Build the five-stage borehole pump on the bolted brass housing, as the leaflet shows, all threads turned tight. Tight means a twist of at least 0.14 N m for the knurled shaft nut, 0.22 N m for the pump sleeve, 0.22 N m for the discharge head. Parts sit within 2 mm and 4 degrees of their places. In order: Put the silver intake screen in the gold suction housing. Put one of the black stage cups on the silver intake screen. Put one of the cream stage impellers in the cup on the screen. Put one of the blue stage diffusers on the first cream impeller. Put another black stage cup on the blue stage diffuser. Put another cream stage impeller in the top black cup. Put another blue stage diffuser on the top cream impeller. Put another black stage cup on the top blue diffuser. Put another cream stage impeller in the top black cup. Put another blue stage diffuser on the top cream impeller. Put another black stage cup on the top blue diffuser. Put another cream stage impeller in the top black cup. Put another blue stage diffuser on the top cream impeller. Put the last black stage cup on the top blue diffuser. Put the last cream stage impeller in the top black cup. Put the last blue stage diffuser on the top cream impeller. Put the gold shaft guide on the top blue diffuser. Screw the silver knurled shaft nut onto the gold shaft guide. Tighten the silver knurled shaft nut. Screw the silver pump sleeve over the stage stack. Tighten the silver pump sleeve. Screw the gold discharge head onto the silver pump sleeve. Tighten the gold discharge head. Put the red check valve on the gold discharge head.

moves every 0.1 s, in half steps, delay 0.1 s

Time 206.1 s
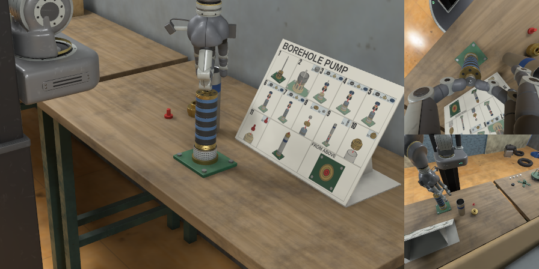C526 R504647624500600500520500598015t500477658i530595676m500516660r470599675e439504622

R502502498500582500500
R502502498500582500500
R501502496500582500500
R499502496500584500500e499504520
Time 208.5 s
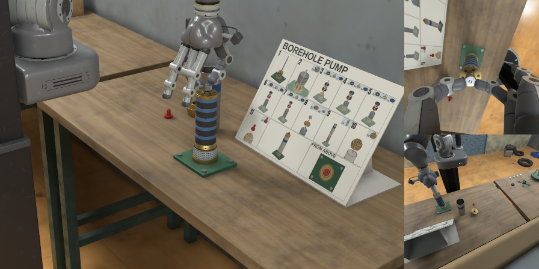C526 R503647623500600500425501434015t500477658i530595676m500516660r470599675e435516659

R500502502500580500500
R500502502500564500500
R500502502500546500500
R500502502500524502500
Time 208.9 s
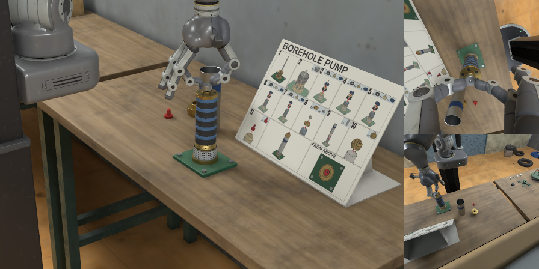C526 R503647624501600500402501481015t500477658i530595676m500516660r470599675e434525671

R500500500500508500500
hold
hold
R502502500t500504498
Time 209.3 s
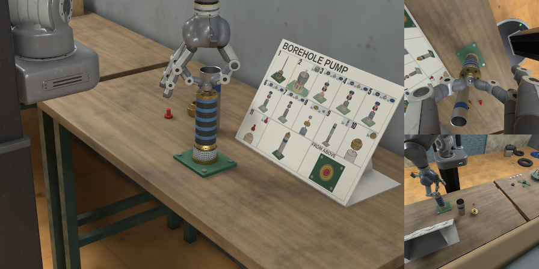C526 R503647624501600500401501488015t500477658i530595676m500516660r470599675e434527673

Rt500499504i500505498m500500504r500504498
Rt500475519i500515492m500526518r500512492
Rt500446521i500523486m500557521r500514491
Rt500438513i500519487m500569512r500520486
Ri500515489m500550500r500515488
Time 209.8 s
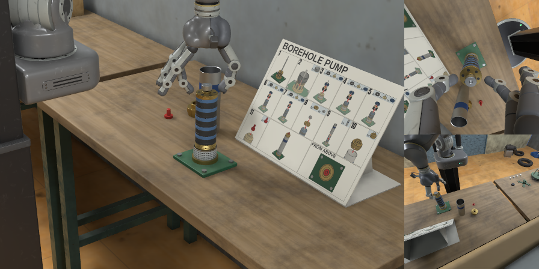C526 R504647624501600500401501488084t500446679i530612667m500553682r470611668e435527673

R498498500i500510492r500510491
Rt500489497m500508498r500504496
Rt500494498m500503499r500503497
Rt500500498m500496499r500505495
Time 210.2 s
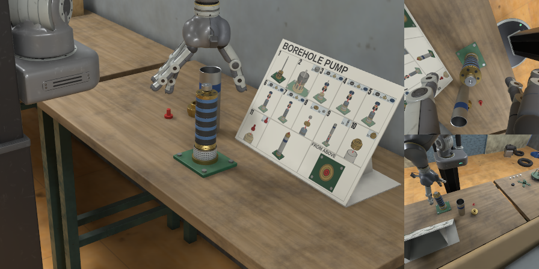C526 R503647624501600500401501488152t500411677i530624658m500590678r470620661e434527673

R500500500500498502500t500509499m500489500
R500500500500496502500t500510499m500489500
R500500500500494500500t500510499m500489500
R500500500500490498500t500508499m500489499
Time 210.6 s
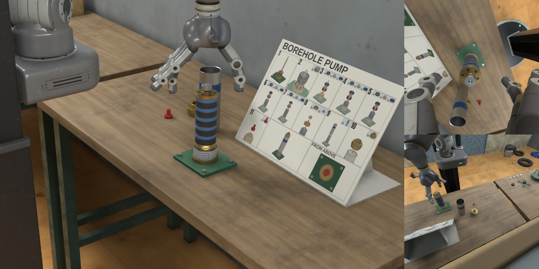C526 R503647624500600500401500486136t500419676i530624657m500579678r470619662e435527673

R500500500500478500500t500507500m500489500
R500500498500466500500t500506500m500489500
R502498498500450500500t500507500m500488500
R500498498500434500500t500507500m500488500
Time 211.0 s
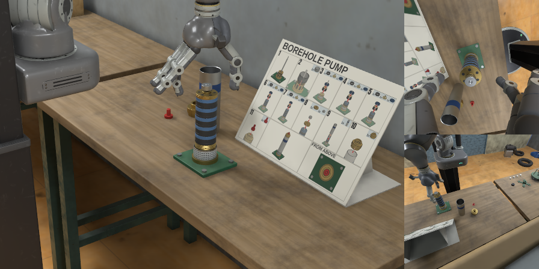C526 R503647624500600500406500465115t500427676i530624657m500565678r470619662e435524670

R500498498500428500500t500508500m500488500
R500498498500428500500t500508500m500488500
R502498500500428500500t500509500m500488500
R502500500500428500500t500509500m500488500
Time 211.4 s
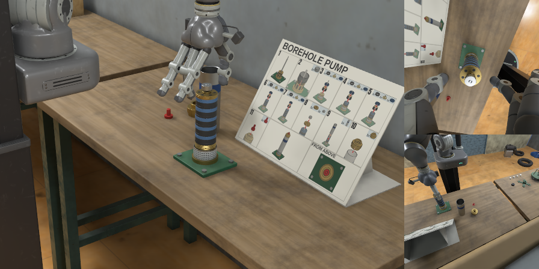C526 R503647623500600500439500421092t500435676i530624657m500550678r470619662e435516659

R502500500500428500500t500510500m500488500
R502498498500428500500t500510500m500488500
R500498498500428500500t500509500m500488500
R500498500500428500500t500510500m500488500
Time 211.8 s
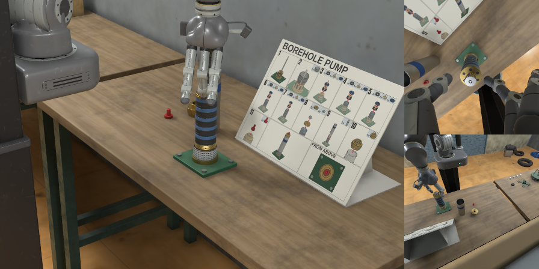C526 R504647623500600500491500400068t500446676i530624657m500536678r470619662e436511648

R502498502500428500500t500511500m500495500
R502498502500426500500t500512500m500495500
R502498500500428500500t500512500m500497500
R500498500500428500500t500513500
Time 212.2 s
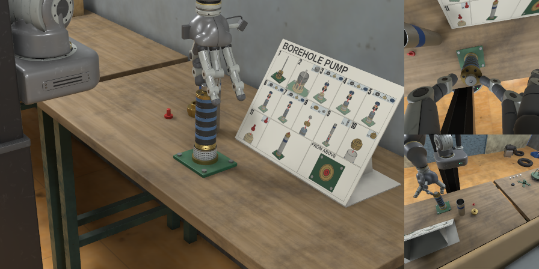C526 R504646623500600500547500412047t500457676i530624657m500528678r470619662e436507639

R500498502500428500500t500513500
R500500500500428500500t500503499m500495499r500505496
R502500500500428500500t500504499m500499500r500506495
R500498500500428500500t500503499m500498499r500505496
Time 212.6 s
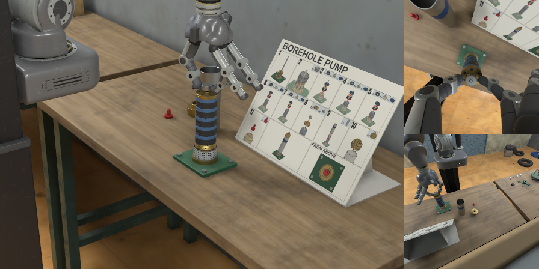C526 R504646623500600500587500450033t500468676i530624657m500524678r470620661e436505633

R500498502500428500500t500507498i500498502m500495498r500501499
R500498502500428500500t500501500i500500499m500501500r500501499
R500500500500428500500t500502499i500499501m500497499r500500499
R500500500500428500500t500500501i500502498m500504501r500504497
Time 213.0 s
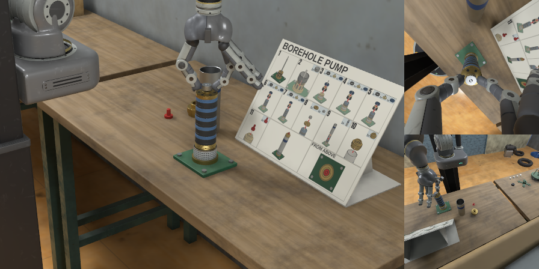C526 R504646624501600500600499505027t500472675i530622659m500522677r470622660e437504628

R500498500500428502500i500504496r500504496
R500498502500428502500i500503497
R500498502500426500500i500503497
R498498500500426500500i500504496r500504496
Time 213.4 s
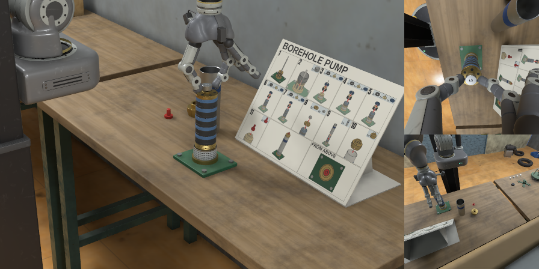C526 R504646624500600500582500558030t500472676i530622659m500525678r470622660e437504625

R498500500500428500500i500504496r500503497
R500500500500428500500
R500498500500428500500
R498498500500430500500
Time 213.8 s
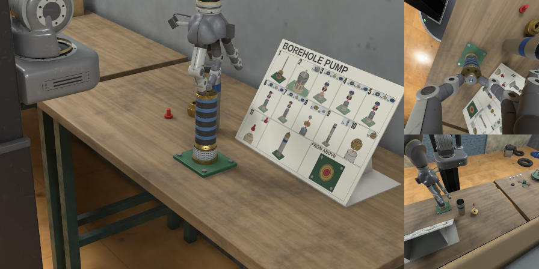C526 R504645624500600500538500593030t500472676i530622659m500525678r470621660e437503622

R498500500500442500500r500503497
R500500500500460500500
R500500500500480500500
Rr500503497
